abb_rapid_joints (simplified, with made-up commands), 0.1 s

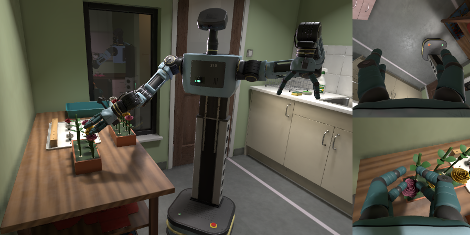R joints 43 23 -34 76 -16 -90 164, 648 -369 206, 46 -69 -56, -83 -56 1, 17, tips 19 -17 131, 19 16 131, -19 17 131, -19 -17 131. L joints 126 79 -99 94 -81 116 -73, 406 451 417, 0 0 -100, 0 -100 0, 112, tips 19 66 131, 19 -66 131, -19 -66 131, -19 66 131. Torso joints 750. Base. Camera 1430 387 578, -88 -38 -29, -40 91 3
T_ROB_R: MoveAbsJ [42.7,22.9,-34.4,75.9,-15.7,-89.6,164.2], v10, fine, tool0;
T_ROB_R: g_MoveTo 17.4;
T_ROB_R: Set_thumb [18.6,-17.1,131.0];
T_ROB_R: Set_index [18.6,16.5,130.8];
T_ROB_R: Set_middle [-18.6,17.3,130.9];
T_ROB_R: Set_ring [-18.6,-17.1,131.1];
T_ROB_L: MoveAbsJ [126.4,79.4,-99.0,94.4,-80.9,116.1,-73.4], v10, fine, tool0;
T_ROB_L: g_MoveTo 111.7;
T_ROB_L: Set_thumb [18.6,66.1,131.0];
T_ROB_L: Set_index [18.6,-66.1,131.0];
T_ROB_L: Set_middle [-18.6,-66.1,131.0];
T_ROB_L: Set_ring [-18.6,66.1,131.0];
Set_torso [750.4];
Set_base [0.0,0.0,0.0];

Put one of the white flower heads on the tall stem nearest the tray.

T_ROB_R: MoveAbsJ [43.1,23.1,-34.0,77.5,-15.5,-91.3,163.0], v80, fine, tool0;
T_ROB_R: g_MoveTo 17.9;
T_ROB_R: Set_thumb [18.6,-17.3,131.1];
T_ROB_R: Set_index [18.6,17.2,131.0];
T_ROB_R: Set_middle [-18.6,17.2,131.0];
T_ROB_R: Set_ring [-18.6,-17.0,131.1];
